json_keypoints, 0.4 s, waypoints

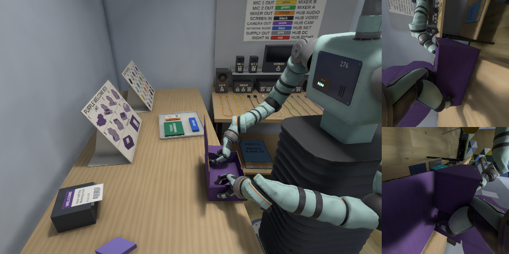R 448 -91 19, 76 -7 -65, 6 100 -3, 0, tips 13 31 103, 17 41 104, 2 40 103. L 464 105 39, 59 -20 -78, 10 98 -17, 14, tips 13 -27 102, 17 -51 102, 4 -57 103. Base. Camera 601 625 590, -8 -87 -48, -100 10 -2
{"right": {"points": [356.5, -83.1, 96.2, 447.0, -101.4, 19.0, 448.2, -81.5, 18.3], "thumb": [13.0, 31.5, 102.8], "index": [17.0, 41.5, 104.0], "middle": [2.5, 39.9, 102.5]}, "left": {"points": [392.8, 128.5, 132.4, 465.7, 121.6, 35.8, 462.2, 88.0, 41.7], "thumb": [12.5, -27.4, 101.9], "index": [17.2, -51.4, 102.5], "middle": [3.6, -57.0, 102.7]}, "base": [0.0, 0.0, 0.000]}

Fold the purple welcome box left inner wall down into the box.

{"right": {"points": [356.9, -83.7, 92.1, 447.3, -101.9, 14.6, 448.5, -81.9, 13.9], "thumb": [16.4, 57.2, 89.5], "index": [16.0, 21.3, 91.9], "middle": [4.0, 34.0, 99.3]}, "left": {"points": [382.8, 114.2, 116.9, 466.4, 115.0, 30.2, 464.3, 95.1, 30.3], "thumb": [16.3, -52.2, 91.8], "index": [16.5, -35.9, 97.2], "middle": [3.6, -45.4, 100.8]}, "base": [0.3, -0.5, 0.001]}
